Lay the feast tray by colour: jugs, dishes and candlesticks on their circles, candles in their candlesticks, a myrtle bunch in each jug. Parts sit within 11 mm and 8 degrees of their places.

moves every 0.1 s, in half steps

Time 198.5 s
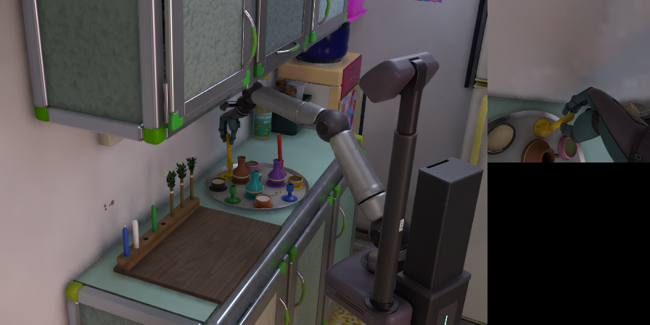C524 R489711761500600500440500580014t515532625i523561625m507561625r490541564l478539558e568663675

R503456500
R501452498
R502464497
R504478498t500502500i500499500m500498500
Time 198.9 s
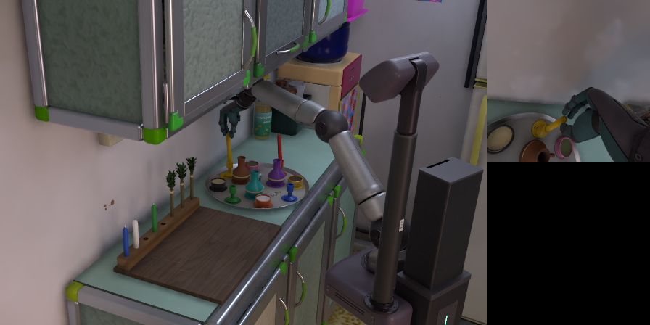C524 R489704761500600500440500580014t515532625i523561625m507561625r490541565l478539559e567663675

Rt500506500i500495500m500495500
Rm500495500
R503498500t500506500i500495500m500494500
Rt500505500i500495500m500494500
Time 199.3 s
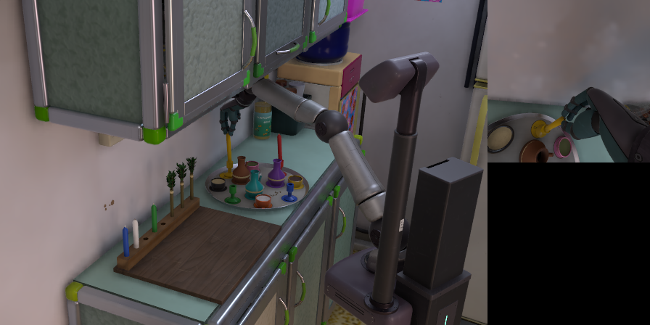C524 R489703761500600500440500580004t515537625i524557626m507556626r490541565l478539559e567664675

Ri500499500m500495500
Rt501506497i499497498m499498498
Rt501507497i499496498r500500498l501500498
Rt501510497i499493498m499497498r500500497
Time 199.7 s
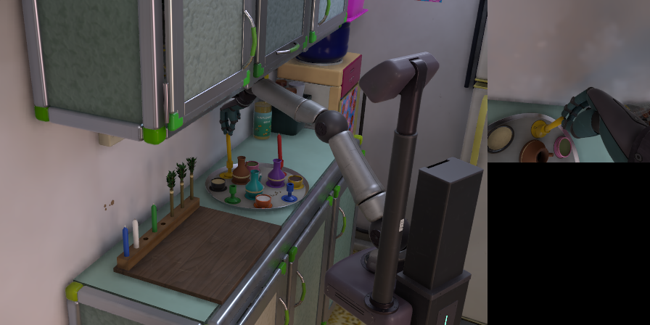C524 R489703761500600500440500580000t515540624i524557625m506551624r490541565l478539559e567664675

R503506500t501509498l501500497
R503518500m500497500r500500497
R503530500l500501498
R503540500
